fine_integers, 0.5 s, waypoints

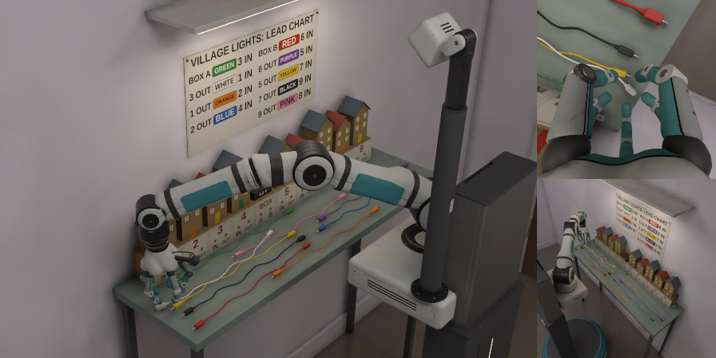R 502 532 920, -6 -11 -99, 51 85 -12, 50, tips 0 -33 147, 32 -10 146, 19 27 146, -19 27 147, -32 -10 147. Base. Camera -800 1597 2229, 58 -64 -50, -74 -67 1
50207,53182,91968,-8294,-29909,1854,5032,0,-3329,14673,3191,-1050,14632,1938,2671,14643,-1939,2694,14692,-3200,-1050,14675,0,0,0

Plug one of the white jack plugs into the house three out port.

50415,52131,88813,-8088,-29988,1842,3166,0,-2541,14563,2500,-859,14534,1544,2058,14499,-1412,1949,14499,-2415,-796,14482,9,-1,-4
